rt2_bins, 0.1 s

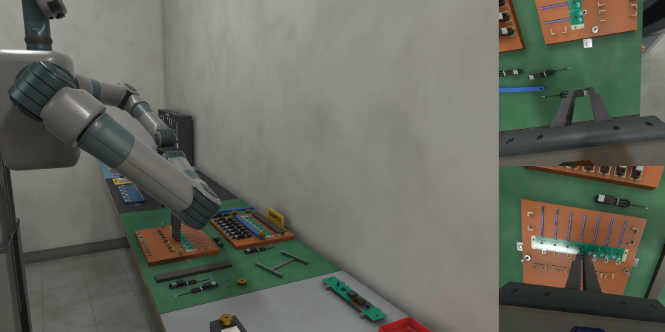R 413 40 36, 0 0 -100, 4 -100 0, 5. L 438 309 75, 0 0 -100, -100 -4 0, 33. Base. Camera 153 -1203 565, 38 90 -22, 92 -39 1

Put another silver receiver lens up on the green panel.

0 128 128 127 128 128 128 255 128 128 128 128 128 128 255 128 128 128
